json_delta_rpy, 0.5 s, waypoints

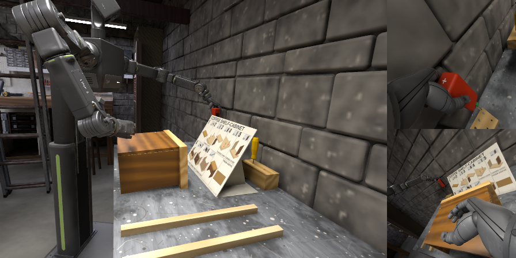R 284 -278 248, -47 85 -22, 88 45 -13, 30, tips 12 18 104, 18 61 105, 3 61 106, -10 62 102, -23 63 92. L 658 355 240, 4 -10 -99, -100 1 -5, 31, tips 34 -19 102, 15 -66 105, 4 -58 104, -9 -36 47, -18 -35 42. Base. Camera 605 -1073 406, -6 98 -19, 100 7 5

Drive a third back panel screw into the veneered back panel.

{"right": {"position": {"x": -0.7, "y": 0.0, "z": 0.3}, "thumb": {"thumb_x": 0.1, "thumb_y": -0.1, "thumb_z": 0.0}, "index": {"index_x": -0.3, "index_y": 0.6, "index_z": 0.2}, "middle": {"middle_x": 0.2, "middle_y": 0.7, "middle_z": 0.0}, "ring": {"ring_x": 0.0, "ring_y": -0.1, "ring_z": 0.0}, "little": {"little_x": -0.1, "little_y": 0.0, "little_z": 0.0}}, "left": {"position": {"x": 0.0, "y": 0.8, "z": -5.9}, "rotation": {"roll": 0.3, "pitch": -0.3, "yaw": 0.5}, "grip": 0.20, "thumb": {"thumb_x": -6.2, "thumb_y": -30.0, "thumb_z": -11.0}, "index": {"index_x": 0.8, "index_y": 15.2, "index_z": -2.2}, "middle": {"middle_x": 0.0, "middle_y": 10.6, "middle_z": -4.7}, "ring": {"ring_x": -0.2, "ring_y": -0.2, "ring_z": -0.3}, "little": {"little_x": 0.3, "little_y": 0.0, "little_z": 0.1}}}
